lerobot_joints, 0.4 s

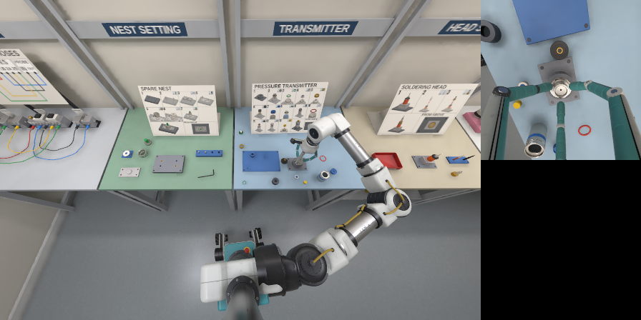R joints 89 71 -72 98 -94 100 -105, 517 -390 926, 4 -3 -100, 65 -76 5, 35, tips 0 -24 199, 21 12 200, -21 12 200. Torso joints 273. Base. Camera 129 -18 1777, 44 -5 -90, -11 -99 -1
{"j1.pos": 88.9, "j2.pos": 71.5, "j3.pos": -71.7, "j4.pos": 97.6, "j5.pos": -93.7, "j6.pos": 100.4, "j7.pos": -105.2, "grip.pos": 20, "thumb_x.pos": 0.0, "thumb_y.pos": -23.8, "thumb_z.pos": 199.2, "index_x.pos": 20.7, "index_y.pos": 11.7, "index_z.pos": 200.0, "middle_x.pos": -20.7, "middle_y.pos": 12.0, "middle_z.pos": 199.6, "t1.pos": 272.9, "forward.pos": 0.0, "left.pos": 0.0, "turn_left.pos": 0.0}

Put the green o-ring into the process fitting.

{"j1.pos": 88.8, "j2.pos": 74.1, "j3.pos": -69.0, "j4.pos": 123.7, "j5.pos": -104.2, "j6.pos": 92.8, "j7.pos": -83.6, "grip.pos": 20, "thumb_x.pos": 0.0, "thumb_y.pos": -23.8, "thumb_z.pos": 199.1, "index_x.pos": 20.4, "index_y.pos": 11.0, "index_z.pos": 199.9, "middle_x.pos": -20.2, "middle_y.pos": 11.6, "middle_z.pos": 199.6, "t1.pos": 272.9, "forward.pos": 0.0, "left.pos": 0.0, "turn_left.pos": 0.0}
